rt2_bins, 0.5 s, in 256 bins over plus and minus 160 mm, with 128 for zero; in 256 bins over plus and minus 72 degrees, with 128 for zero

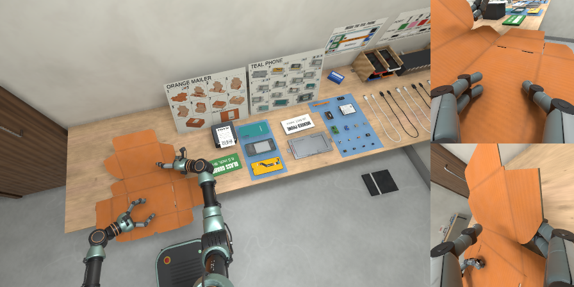R 606 -109 105, 47 77 -44, 35 -62 -70, 69, tips 0 -42 146, 12 42 147, -12 44 147. L 419 29 20, 42 -78 -48, -90 -42 -11, 66, tips 0 42 145, 12 -41 147, -12 -40 145. Base. Camera 221 -301 1094, 39 -7 -92, -24 -97 -3

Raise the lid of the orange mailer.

0 87 135 132 115 100 155 149 128 128 128 128 126 128 128 126 128 128 128 128 128 128 128 119 128 128 129 128 128 128 128 127 129 128 128 128
